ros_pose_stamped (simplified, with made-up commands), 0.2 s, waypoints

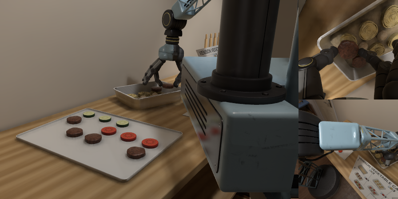R 891 192 87, 0 6 -100, -4 100 6, 47, tips 0 -37 176, 30 108 170, 0 34 178, -30 107 169. Camera -340 304 398, 95 -2 -31, -2 -100 2
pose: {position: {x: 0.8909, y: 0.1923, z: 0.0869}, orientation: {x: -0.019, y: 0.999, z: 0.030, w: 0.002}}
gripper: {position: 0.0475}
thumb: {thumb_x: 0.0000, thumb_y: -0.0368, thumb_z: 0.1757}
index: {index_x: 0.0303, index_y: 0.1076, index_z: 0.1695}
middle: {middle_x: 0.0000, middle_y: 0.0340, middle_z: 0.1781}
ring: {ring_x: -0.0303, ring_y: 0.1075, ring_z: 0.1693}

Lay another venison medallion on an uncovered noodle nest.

pose: {position: {x: 0.8919, y: 0.1921, z: 0.0641}, orientation: {x: -0.020, y: 0.999, z: 0.030, w: 0.003}}
gripper: {position: 0.0325}
thumb: {thumb_x: 0.0000, thumb_y: -0.0329, thumb_z: 0.1750}
index: {index_x: 0.0303, index_y: 0.1075, index_z: 0.1696}
middle: {middle_x: 0.0000, middle_y: 0.0288, middle_z: 0.1768}
ring: {ring_x: -0.0303, ring_y: 0.1083, ring_z: 0.1689}
